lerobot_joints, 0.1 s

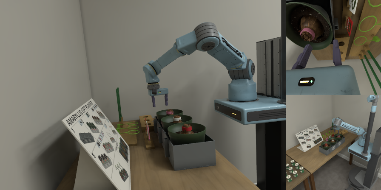R joints -44 64 -70 104 45 79 9, 571 26 178, -1 0 -100, 99 15 -1, 60. Torso joints 582. Base. Camera 684 1058 369, -5 -99 -12, -99 6 -9
{"j1.pos": -44.5, "j2.pos": 64.4, "j3.pos": -70.1, "j4.pos": 103.7, "j5.pos": 45.0, "j6.pos": 78.8, "j7.pos": 9.4, "grip.pos": 83, "t1.pos": 581.7, "forward.pos": 0.0, "left.pos": 0.0, "turn_left.pos": 0.0}

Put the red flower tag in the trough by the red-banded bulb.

{"j1.pos": -43.4, "j2.pos": 63.2, "j3.pos": -68.0, "j4.pos": 102.0, "j5.pos": 44.2, "j6.pos": 77.2, "j7.pos": 2.6, "grip.pos": 83, "t1.pos": 580.7, "forward.pos": 0.0, "left.pos": 0.2, "turn_left.pos": 0.0}
